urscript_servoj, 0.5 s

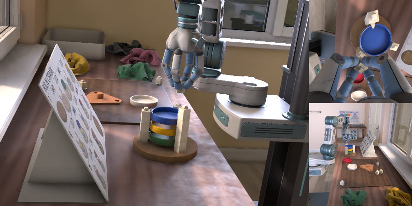R joints 17 -81 13 87 0 80 97, 385 293 189, 0 0 -100, 84 -55 0, 19, tips 0 -18 158, 18 0 158, 0 20 158, -20 0 157. Torso joints 465. Camera 650 1476 509, -15 -94 -31, -99 13 9
servoj([0.2994, -1.4149, 0.2200, 1.5252, -0.0063, 1.3985, 1.6988])
rq_move(225)
set_thumb([0.000, -0.018, 0.158])
set_index([0.018, 0.000, 0.158])
set_middle([0.000, 0.020, 0.158])
set_ring([-0.020, 0.000, 0.157])
set_torso([0.465])

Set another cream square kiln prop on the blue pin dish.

servoj([0.3173, -1.4381, 0.2462, 1.5896, -0.0037, 1.3085, 1.7088])
rq_move(250)
set_thumb([0.000, -0.010, 0.154])
set_index([0.006, 0.000, 0.152])
set_middle([0.001, 0.008, 0.153])
set_ring([-0.010, 0.000, 0.153])
